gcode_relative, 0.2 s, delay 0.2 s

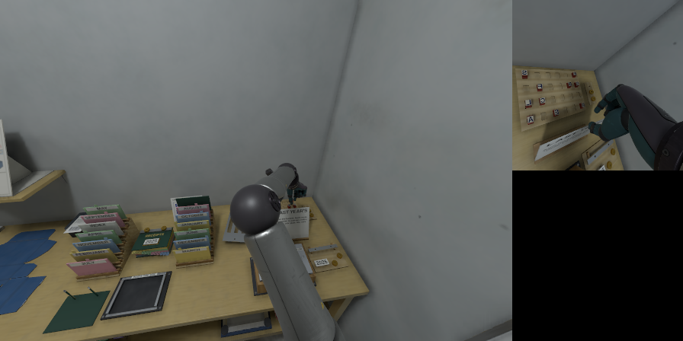R 648 -81 207, -11 -3 -99, 74 -67 -6, 10, tips 15 29 124, 15 65 126, 7 43 74, -10 40 66, -21 39 59. Base. Camera 32 148 785, 84 -6 -54, -7 -100 0

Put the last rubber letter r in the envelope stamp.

G91 G1 X16.1 Y-14.7 Z-19.0 A-0.9 B0.9 C-7.4 S10.2
